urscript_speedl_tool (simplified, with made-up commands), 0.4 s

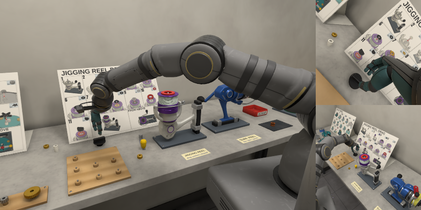R -222 326 668, 1 100 0, -48 0 88, 28, tips 13 19 105, 20 59 105, 5 60 106. Base. Camera 390, 0 33 95, 100 1 0

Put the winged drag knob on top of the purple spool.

speedl(in_tool([0.001, 0.000, 0.009, 0.00, 0.00, 0.00]), a=5)
rq_move(165)
set_thumb([0.000, 0.000, 0.000])
set_index([0.000, 0.000, 0.000])
set_middle([0.000, 0.000, 0.000])
set_base([0.000, 0.000, 0.000])
